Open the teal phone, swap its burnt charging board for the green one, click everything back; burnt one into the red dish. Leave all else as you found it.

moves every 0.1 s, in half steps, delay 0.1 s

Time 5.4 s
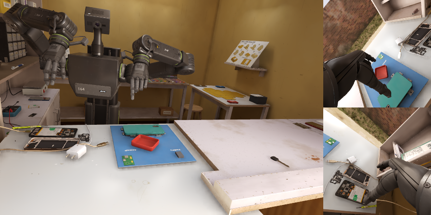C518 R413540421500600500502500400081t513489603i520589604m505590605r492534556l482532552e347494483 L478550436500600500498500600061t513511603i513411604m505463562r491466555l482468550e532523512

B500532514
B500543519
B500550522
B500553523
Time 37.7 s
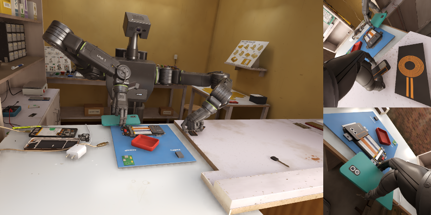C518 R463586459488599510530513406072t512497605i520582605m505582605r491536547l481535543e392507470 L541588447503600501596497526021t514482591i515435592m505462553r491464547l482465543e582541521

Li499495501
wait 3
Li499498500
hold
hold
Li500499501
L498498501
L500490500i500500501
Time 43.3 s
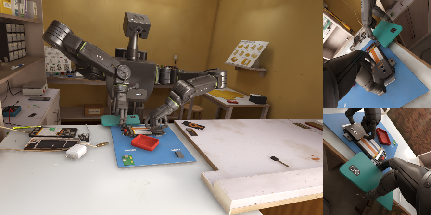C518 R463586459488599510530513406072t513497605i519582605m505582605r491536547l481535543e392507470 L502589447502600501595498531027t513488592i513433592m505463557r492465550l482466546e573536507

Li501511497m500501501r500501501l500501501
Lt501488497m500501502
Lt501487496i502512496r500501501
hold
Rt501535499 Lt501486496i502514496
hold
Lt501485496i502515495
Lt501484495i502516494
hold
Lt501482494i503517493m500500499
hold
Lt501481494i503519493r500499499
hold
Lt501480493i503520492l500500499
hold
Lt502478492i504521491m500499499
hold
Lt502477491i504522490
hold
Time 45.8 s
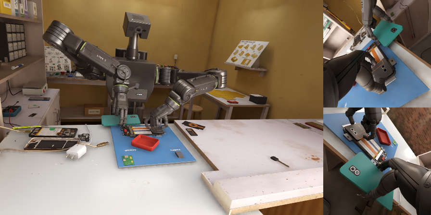C518 R463586459488599510530513406072t512497605i519581605m505581605r491536547l481535543e392507470 L502588446502600501595498532027t516488593i520433592m505462555r492465549l482465544e573536506

Lt500472487i496527485m500500499r500500499
Lt500470486
L497500508501504497500
L497498499t506470485i499528484l500500499
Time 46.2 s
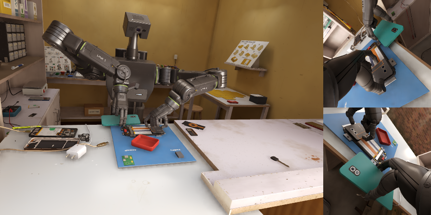C518 R463586459488599510530513406072t511497605i520582605m505582605r491536547l481535543e392507470 L502588447502600501595498532027t511487593i518433592m505462554r492465548l482465544e573536507

L498496496502502495500
Rt503534499m500483500 L498494496t508469484i502529484r499499499
L498492496
L498492496499498498500t508468482i503529483m500500499
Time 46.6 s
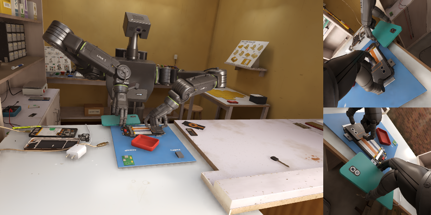C518 R463586459488599510530513406072t511497605i520582605m505582605r491536547l481535543e392507470 L502588448504600502595496530027t511487594i516433592m505462554r492464547l482465543e572535506

L498490496
L498488496
L493484499t503469481i502515494l500499500
L494490500t497515506i496484513m500501507r501502506l500501505
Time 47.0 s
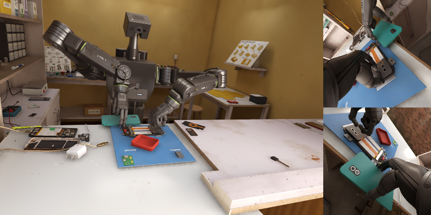C518 R463586459488599510530513406072t512497605i520582605m504582605r491536547l481535543e392507470 L502587447504600502595495531000t517465583i518458576m505462553r491464547l482465543e572535506

L498492501
hold
Li498491504r500500502
Lm500500503r500500502l500500501
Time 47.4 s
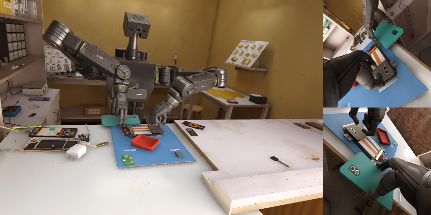C518 R463586459488599510530513406072t512497605i520582605m505582605r491536547l481535543e392507470 L502585447505600502595495531013t514479590i514443590m505464559r492466553l482466548e572534506

R498500501500500500500 Ll500500501
Ll500500501
Lr500500501l501501502
hold
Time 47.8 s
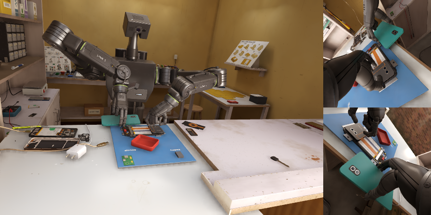C518 R463586459489599510530513405072t512497605i520582605m505582606r491536547l481535543e392507470 L502586447505600502595495531016t514480590i514440592m505464562r492466555l482466549e572534506

hold
L499500503499500503500t500504500i500496500
L499500503498500505500t498510501i499491500
Lt499513503i499488502
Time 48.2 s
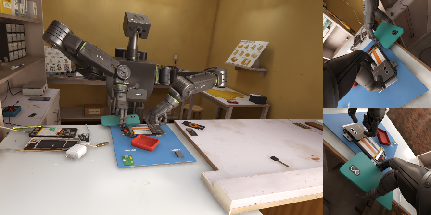C518 R463586459488599510530513406072t512497605i520582605m505582606r491536547l481535543e392507470 L502586447503600501595496531021t514484590i514437592m505464562r492466555l483467550e572535506

Ri498482501
hold
L501500502i500499501
hold
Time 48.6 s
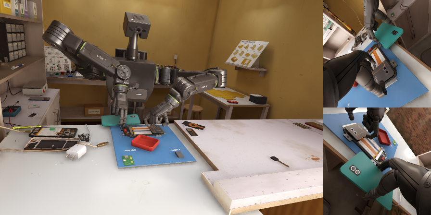C518 R463586459488599510530513406072t512497605i519582605m505582606r491536547l481535543e392507470 L502586447502600501595498531035t513494593i513428594m505464562r492466555l483467550e573535507

hold
hold
R499502503503500501500
R500504504505500502500
R500508504
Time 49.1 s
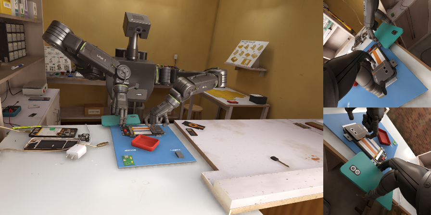C518 R463586459488599510530513406072t512497605i519582605m505582606r491536547l481535543e392507470 L502586447502600501595498531035t513494593i513428594m505464562r492466555l483467550e573535507

R497510503
R497512503
hold
hold
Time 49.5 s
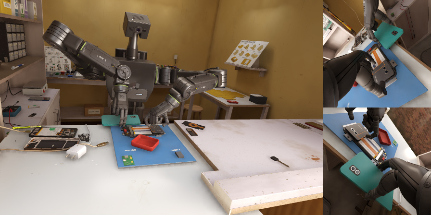C518 R463586459488599510530513406072t512497605i519582605m504582605r491536547l481535543e392507470 L502586447502600501595498531035t513494593i513428594m505464562r492466555l483467550e573535507

L498512501
L498524501t500498498i500502497
L498524501t500496499i500502500
L498518501t500493499i500505500m500500499r500500499l500500499
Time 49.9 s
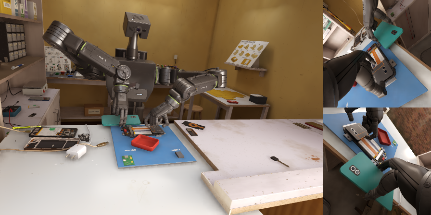C518 R463586459488599510530513406072t512497605i519582605m504582605r491536547l481535543e393507470 L502588447502600501595498531034t513493592i513430593m505464562r492466555l483467550e573536506

Lt500499500i500501500m500500501r499500500l500499500
L501508502500500500500t500497499i500504499m500500499r500500499l500500499
Lt500497499m500500498r500500498l500500498
Ll500500498
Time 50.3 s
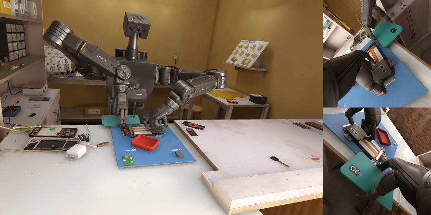C518 R463586459488599510530513406072t512497605i519582605m504582605r491536547l481535543e393507470 L502589447502600500595498531029t513490592i513432592m505464562r492466555l482467550e573537507

Lt500496499i500504499m500500497r500500498l500500498
Lt501495499i501505499r500500498
Lm500500498l500499498
hold
L498502501
Rt500534499m502483500 L498500501
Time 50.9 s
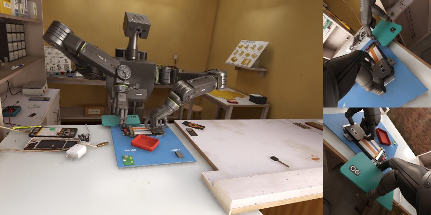C518 R463586459488599510530513405072t512497605i519582605m504582605r491536547l481535543e393507470 L502589447502600500595498531028t513488591i513432591m505464558r492466551l482466546e573537507

L498498501
L498496501
R497510503 L498494501
hold
hold
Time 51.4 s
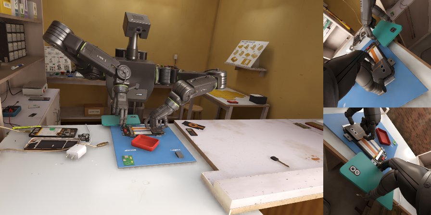C518 R463586459488599510530513405072t512497605i519582605m505582605r491536547l481535543e392507470 L502589447502600501595498531027t514488591i513433591m505464558r492466551l482466546e573537507

Lt499494499i500506499m500500499r500499499
hold
Lt500492498i501508498m500500498r500499498l500500499
hold
Lt500490498i501509498
Li501510498m500500501r500500501
Lt500489497i501511497l500500501
Lt500488497
Li502512496m500500501
Rt502534499m501483500 Lt500487496i502513496
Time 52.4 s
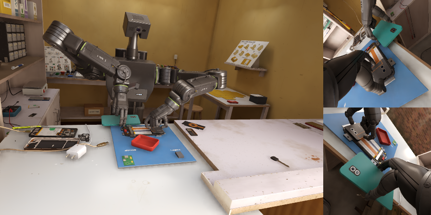C518 R463586459488599510530513405072t512497605i519582605m505582605r491536547l481535543e392507470 L502589447502600501595498531027t514488592i513433592m505464557r492465551l482466546e573537507

Lt500486496
Li502514496
Lt500485495i502515495
hold
Lt500484495i502516494
Lt501483495i503517494m500500499
hold
Lt501482494i503519493
hold
Lt501480493i503520492r500500499l501500499
hold
Lt501479492i503521491
hold
Lt501478491i503522490m500499499
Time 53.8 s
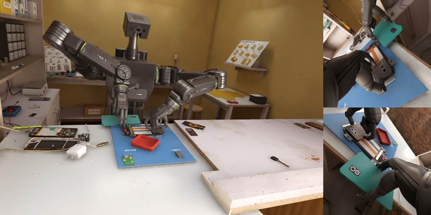C518 R463586459488599510530513405072t512497605i519582605m505582605r491536547l481535543e392507470 L502589447502600501595498531027t514487592i513433592m505464557r492465550l482466545e573537507

hold
Lt501476491i504523490
Lt501476490i504524489r499500499
hold
Lt502475489i505525488m500500499
hold
Lt502473488i505526487l500499499
hold
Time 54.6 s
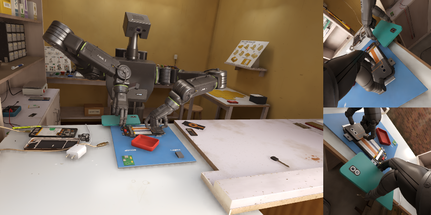C518 R463586459488599510530513405072t512497605i519582605m505582605r491536547l481535543e392507470 L502588447502600501595498531027t515487593i515432592m505463555r491465549l482466545e573537506

Lt501473487i504527486r500499499
L496496502500500500500
L496494502501500497500t502471487i505528485m500500499
L497492499500500496500t502471486i506529484
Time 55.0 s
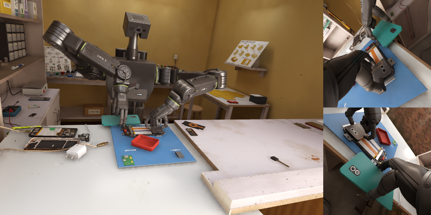C518 R463586459488599510530513405072t512497605i519582605m505582605r491536547l481535543e392507470 L502588447503600501595497531027t513487593i513432592m505463555r491464548l482465544e573536506

hold
L496490502t502468482i505532482r500500499
L496488502
Rt503534499 L496486502500500500500t502467480i506533480l500500499
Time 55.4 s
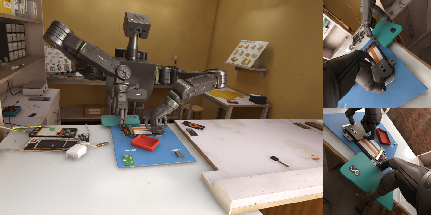C518 R463586459488599510530513405072t512497605i519582605m505582605r491536547l481535543e392507470 L502588447505600501595495531026t514486594i514432592m505463554r491464548l482465544e572536506

L496484502
L494482502500500500500t502467479i505534479m500500499
L496490502i506536478
L500494500
